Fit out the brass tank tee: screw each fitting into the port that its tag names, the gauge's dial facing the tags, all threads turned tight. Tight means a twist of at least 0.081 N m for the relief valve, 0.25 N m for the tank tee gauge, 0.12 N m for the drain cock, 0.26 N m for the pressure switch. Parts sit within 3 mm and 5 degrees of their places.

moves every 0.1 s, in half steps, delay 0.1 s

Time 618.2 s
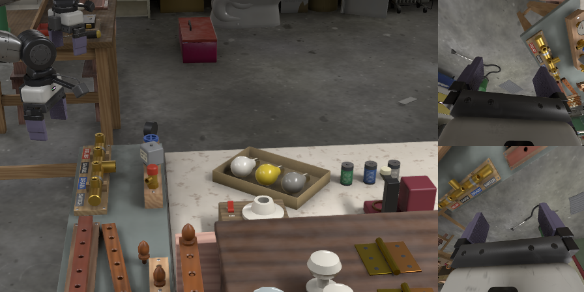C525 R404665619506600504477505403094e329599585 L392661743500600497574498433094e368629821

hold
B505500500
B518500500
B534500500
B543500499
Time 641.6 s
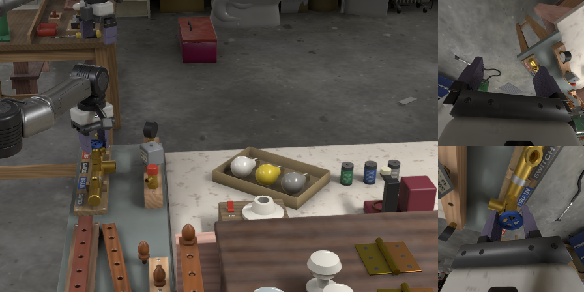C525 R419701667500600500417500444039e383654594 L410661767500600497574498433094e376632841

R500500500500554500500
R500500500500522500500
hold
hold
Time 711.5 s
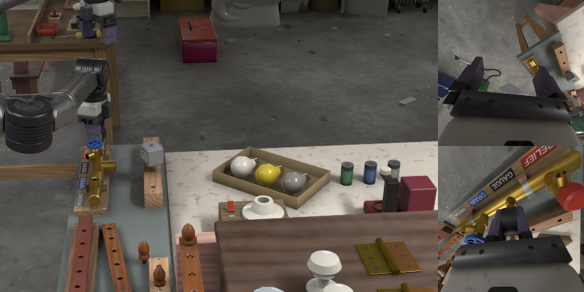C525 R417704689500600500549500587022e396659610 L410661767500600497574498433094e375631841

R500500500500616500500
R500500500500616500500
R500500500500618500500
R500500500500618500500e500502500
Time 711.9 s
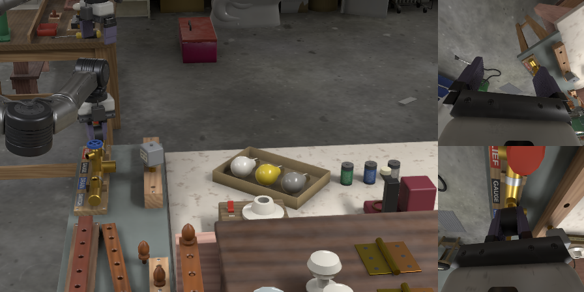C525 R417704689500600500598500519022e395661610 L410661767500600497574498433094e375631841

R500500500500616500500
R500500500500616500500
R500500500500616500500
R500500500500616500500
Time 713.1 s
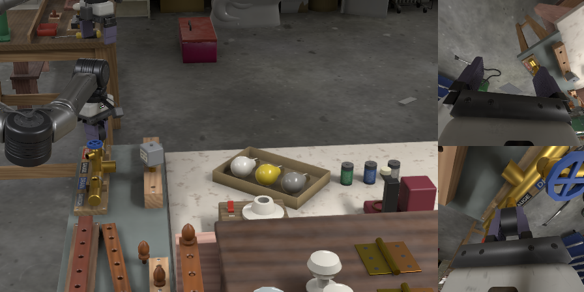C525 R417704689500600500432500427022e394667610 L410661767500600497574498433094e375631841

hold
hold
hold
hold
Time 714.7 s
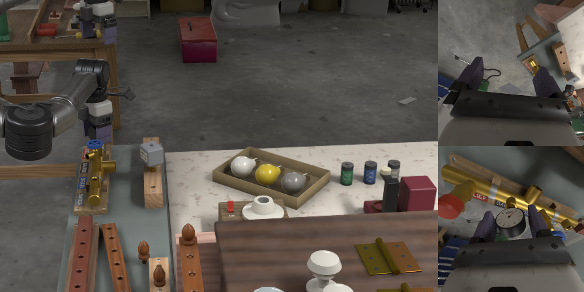C525 R417704689500600500579500439060e395662610 L410661767500600497574498433094e375631841

R500502500500384500500
R500500500500384500500
R500498500500384500500
R500500500500384500500
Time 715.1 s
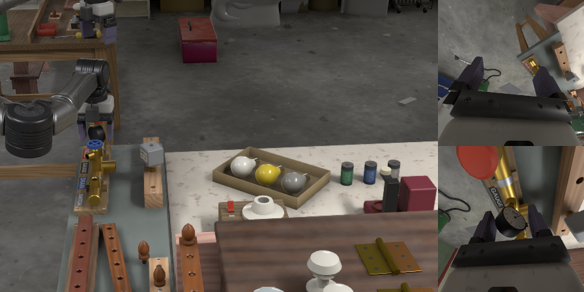C525 R417704689500600500598500521060e395661610 L410661767500600497574498433094e375631841

R500500500500384500500e501486497
R500500500500384500500
R500500500500384500500
R499502498500384500500
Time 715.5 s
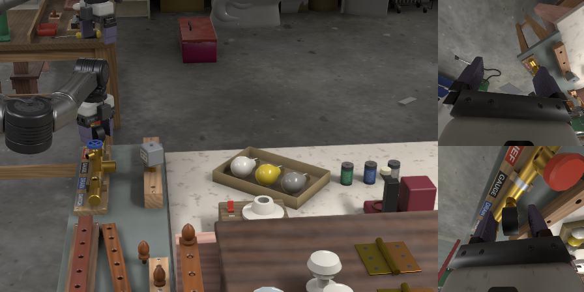C525 R417704689500600500547500589060e396658610 L410661767500600497574498433094e375631841

R500500500500384500500
R500498500500386500500
R500498500500390500500e503484501
R500500500500400500475
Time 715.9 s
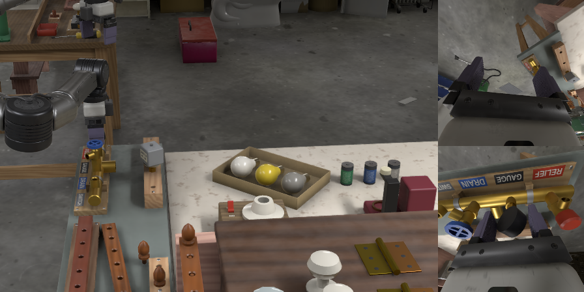C525 R417704689500600500463500593060e396656609 L410661767500600497574498433094e375631841

R500500500500438500500
R500500500500476500500
R500500500500494500500
hold
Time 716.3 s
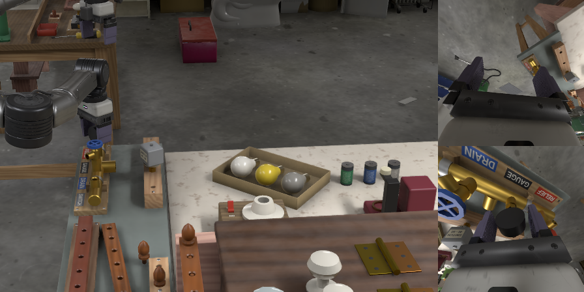C525 R417704689500600500431500572052e396656609 L410661767500600497574498433094e375631841

hold
hold
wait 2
R500500500500534500500
R500500500500570500500
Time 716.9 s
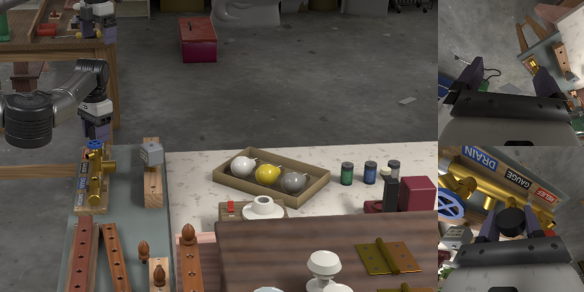C525 R417704689500600500433500574046e396656609 L410661767500600497574498433094e375631841

R500500500500592500500
R500500500500604500500
R500500500500610500500
R500500500500610500500
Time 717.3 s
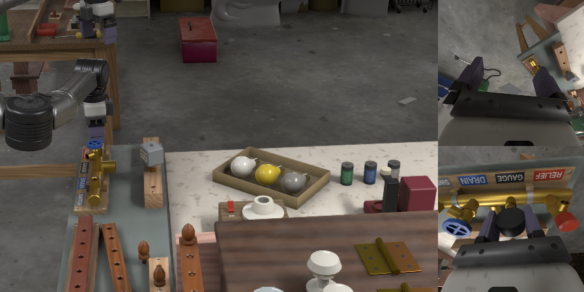C525 R417704689500600500488500599046e396657609 L410661767500600497574498433094e375631841

R500500500500610500500e499502498
R500500500500612500500
R500500500500612500500
R500500500500612500500
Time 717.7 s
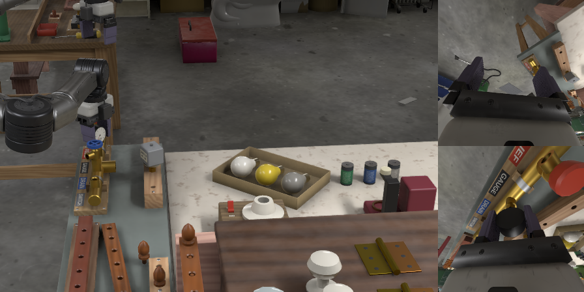C525 R417704689500600500573500569046e395659610 L410661767500600497574498433094e375631841

R500500500500612500500
R500500500500612500500
R500500500500610500500
R499500498500610500500e497506499
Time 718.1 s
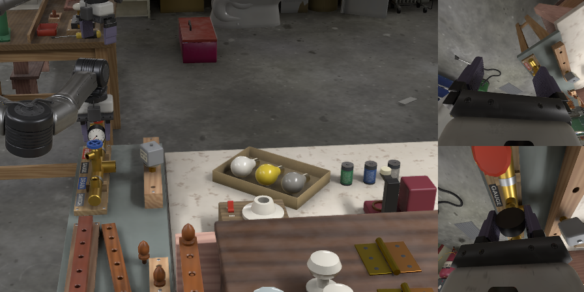C525 R417704689500600500600500492046e395662610 L410661767500600497574498433094e375631841

R499500498500612500500
R499500498500610500500
R500500500500598500500
R500500500500584500500
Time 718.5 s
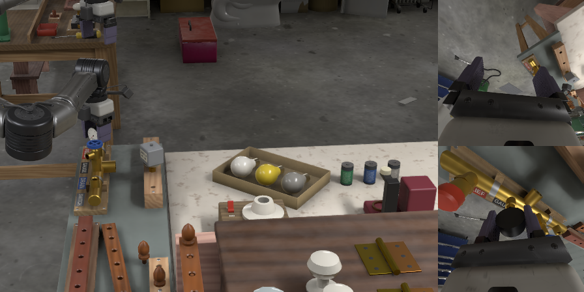C525 R417704689500600500563500422046e395664610 L410661767500600497574498433094e375631841

R500500500500568500500e499502498
R500500500500554500500
R500500500500538500500
R500500500500528500500
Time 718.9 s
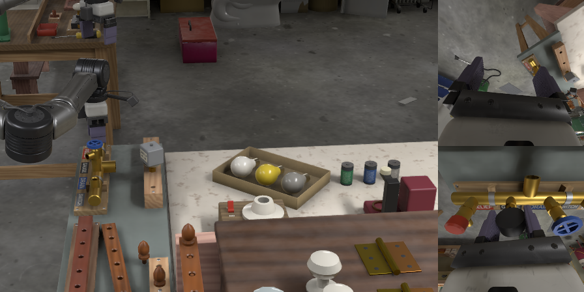C525 R417704689500600500521500402046e395664610 L410661767500600497574498433094e375631841

R500500500500522500500
R500500500500516500500
R500500500500510500500
hold
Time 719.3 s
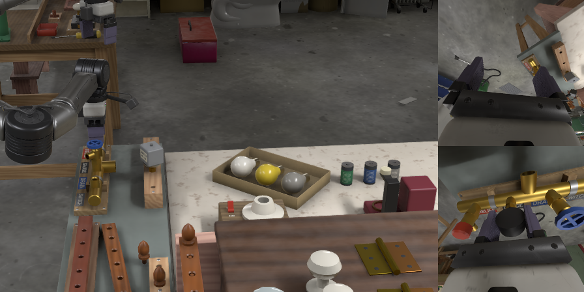C525 R417704689500600500510500401046e395665610 L410661767500600497574498433094e375631841

hold
R500500500500508500514
hold
hold
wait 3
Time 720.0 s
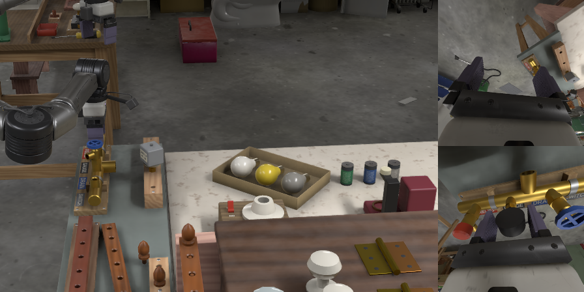C525 R417704689500600500508500400060e395665610 L410661767500600497574498433094e375631841

hold
hold
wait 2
R498486501500498500500
R500468500500490500500
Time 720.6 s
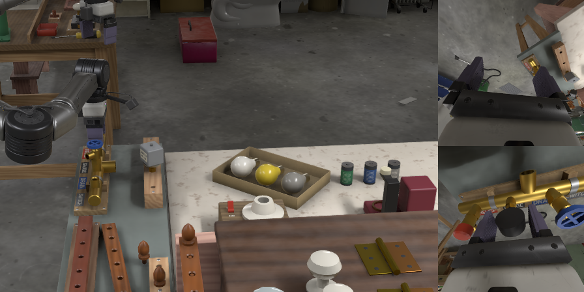C525 R417704689500600500507500400060e395665610 L410661767500600497574498433094e375631841

R502454499500464500500
R507448495500436500500
R529454487500414500500
R553466476500402500500
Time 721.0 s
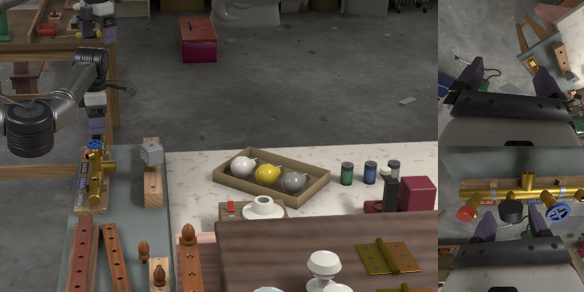C525 R418694688500600500540500408060e396659610 L410661767500600497574498433094e375631841

R574482464500400500500
R588494456500402500500
R592502455500404500500
R593504457499404498500
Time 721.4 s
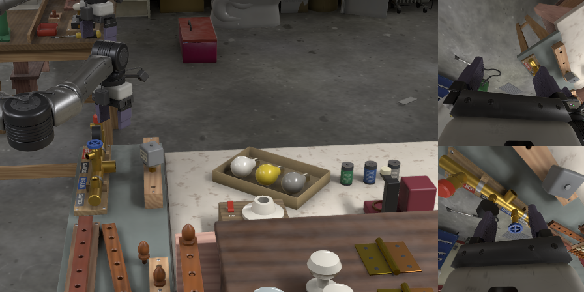C525 R432690681499600500587500452060e396656609 L410661767500600497574498433094e375631841

R585508460499402498500
R573518466500400500500
R551524477500414500500
R527526488499438498500
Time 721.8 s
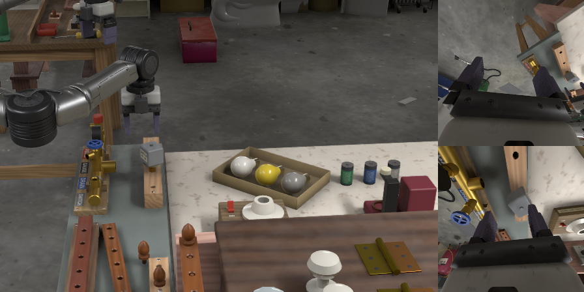C525 R452693672499600500595501530060e398656612 L410661767500600497574498433094e375631841

R511520494499464498500
hold
hold
R500500500500500500500
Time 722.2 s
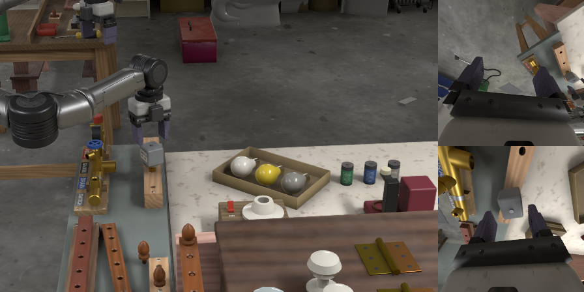C525 R454696671500600500586500551060e398656612 L410661767500600497574498433094e375631841

hold
hold
R501512502
R501524502
R500532500
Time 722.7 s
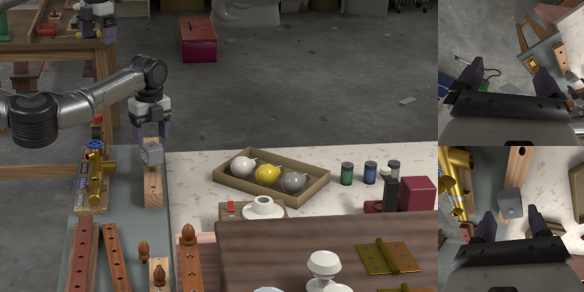C525 R454698671500600500586500551060e398658613 L410661767500600497574498433094e375631841

R500532500e497506497
R500528500
R500522500500500500473
R500516500
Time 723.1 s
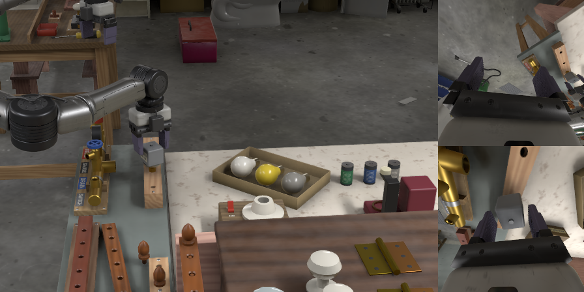C525 R454704671500600500586500551060e397659612 L410661767500600497574498433094e375631841

R500508500
hold
hold
hold
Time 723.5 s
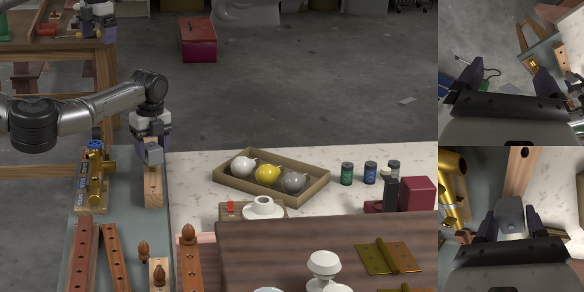C525 R454706671500600500586500551045e397660613 L410661767500600497574498433094e375631841

hold
hold
hold
R500484500500498500500
R497464499500496500500
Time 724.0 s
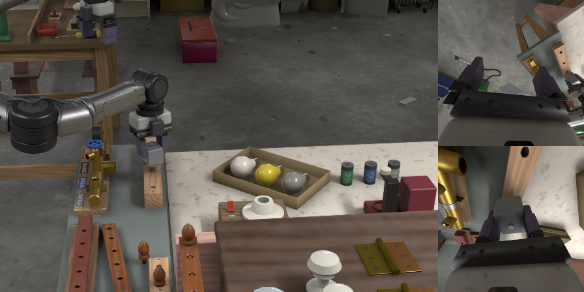C525 R454705671500600500586500551045e397659612 L410661767500600497574498433094e375631841

R488438490500492500500
R470422477500484500500
R443428457500480500500
R422448440500478500500
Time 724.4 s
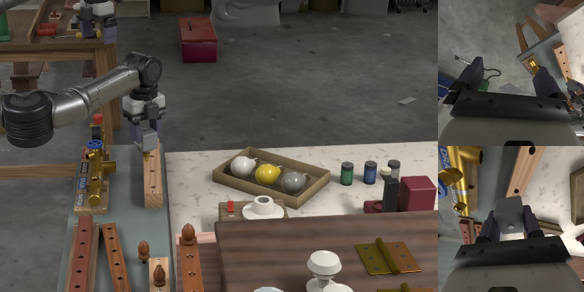C525 R448690666500600500580500560045e393653605 L410661767500600497574498433094e375631841

R409470429500476500500
R405488429501474502500
R415500438501476502500
R432506449499478503500
